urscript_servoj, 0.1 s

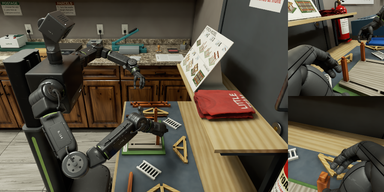R joints 37 43 -39 109 49 -58 60, 558 -124 154, 4 58 -82, 100 -6 0, 33, tips 12 17 104, 20 63 106, 5 62 105, -8 34 56, -18 33 50. L joints 76 84 -92 107 154 -42 -47, 444 256 207, -13 -64 -76, -77 55 -32, 34, tips 12 -16 104, 20 -63 105, 5 -63 105, -8 -33 55, -18 -33 50. Torso joints 672. Base. Camera 481 -918 812, 0 87 -50, 100 0 0
servoj([0.6373, 0.7524, -0.6802, 1.8952, 0.8538, -1.0192, 1.0414]) # right
rq_move(151) # right
set_thumb([0.012, 0.017, 0.104]) # right
set_index([0.020, 0.063, 0.106]) # right
set_middle([0.005, 0.062, 0.105]) # right
set_ring([-0.008, 0.034, 0.056]) # right
set_little([-0.018, 0.033, 0.050]) # right
servoj([1.3204, 1.4687, -1.5982, 1.8651, 2.6823, -0.7264, -0.8171]) # left
rq_move(147) # left
set_thumb([0.012, -0.016, 0.104]) # left
set_index([0.020, -0.063, 0.105]) # left
set_middle([0.005, -0.063, 0.105]) # left
set_ring([-0.008, -0.033, 0.055]) # left
set_little([-0.018, -0.033, 0.050]) # left
set_torso([0.672])
set_base([0.000, 0.000, 0.0000])

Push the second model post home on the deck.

servoj([0.6344, 0.7447, -0.6846, 1.8922, 0.8433, -1.0165, 1.0442]) # right
rq_move(150) # right
set_index([0.020, 0.062, 0.106]) # right
set_middle([0.005, 0.063, 0.105]) # right
set_ring([-0.008, 0.034, 0.055]) # right
set_thumb([0.012, -0.016, 0.105]) # left
set_index([0.021, -0.063, 0.105]) # left
set_ring([-0.009, -0.034, 0.055]) # left
set_base([0.000, 0.000, 0.0003])
